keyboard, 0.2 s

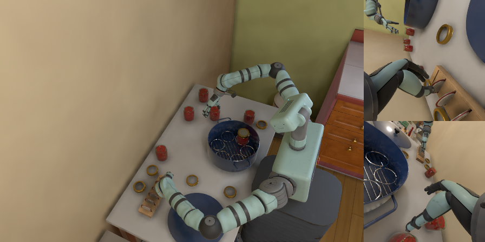R 121 1349 1219, 1 100 -1, -82 0 -57, 81, tips 13 -11 103, 18 89 104, 3 89 105. L -150 1421 808, -43 88 21, -43 0 -90, 22, tips 13 -22 104, 17 -56 106, 3 -57 105. Base. Camera 2345, -3 76 65, 100 4 0

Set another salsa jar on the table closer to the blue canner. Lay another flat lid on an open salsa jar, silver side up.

R> a46 f6 w31 e11
